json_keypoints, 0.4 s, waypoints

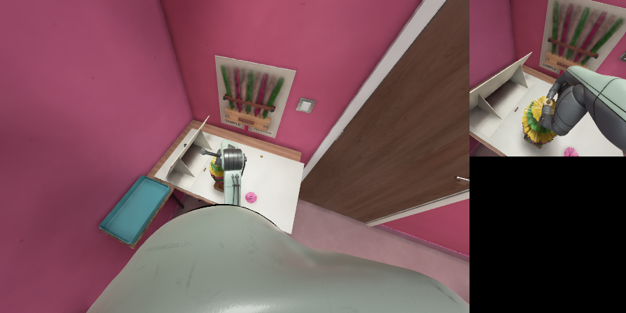R 541 -49 341, 20 34 -92, 86 -51 0, 6, tips 23 37 129, 24 71 131, 8 53 80, -14 50 71. Base. Head -14 55. Camera 100 -17 972, 56 -14 -82, -24 -97 0
{"arm": {"points": [516.8, -89.6, 451.0, 529.5, -42.6, 340.6, 551.9, -55.8, 340.6], "thumb": [22.6, 36.9, 128.6], "index": [24.0, 71.4, 131.0], "middle": [8.4, 52.7, 80.1], "ring": [-13.7, 50.0, 71.1]}, "base": [0.0, 0.0, 0.000], "head": [-0.245, 0.961]}

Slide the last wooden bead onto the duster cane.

{"arm": {"points": [516.7, -89.5, 440.7, 528.7, -42.0, 330.3, 552.9, -56.4, 330.3], "thumb": [22.6, 36.0, 128.5], "index": [24.0, 72.4, 131.0], "middle": [8.4, 52.7, 80.3], "ring": [-13.7, 51.0, 70.1]}, "head": [-0.246, 0.961]}
